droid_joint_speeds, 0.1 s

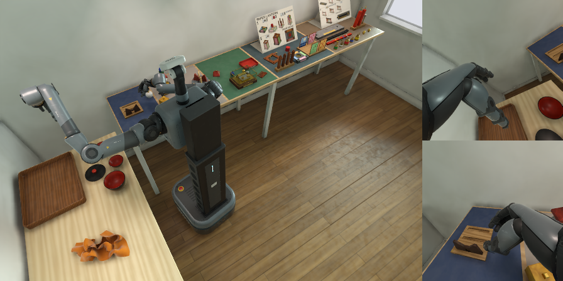R joints 40 35 -48 117 21 -69 98, 587 38 151, 14 62 -77, 98 -22 0, 33, tips 17 21 124, 26 71 125, 6 71 124, -13 41 67. L joints -13 94 55 93 95 -95 3, 432 568 417, 0 0 -100, -100 0 0, 96, tips 17 13 122, 29 -106 123, 6 -107 125, -18 -107 121. Torso joints 596. Base. Camera -844 461 1300, 52 -36 -78, -62 -78 -5

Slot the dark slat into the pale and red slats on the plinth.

[0.12, -0.37, -0.28, -0.54, -0.09, 0.35, -0.08, 0.65, 0.000, 0.000, 0.000, 0.000, 0.000, 0.000, 0.000, 0.000, 0.000, 0.000, 0.000, 0.000, 0.00, -0.02, 0.01, 0.03, -0.01, 0.00, 0.01, 0.00, 0.000, 0.000, 0.000, 0.000, 0.000, 0.000, 0.000, 0.000, 0.000, 0.000, 0.000, 0.000, 0.005, 0.000, 0.000, 0.00]
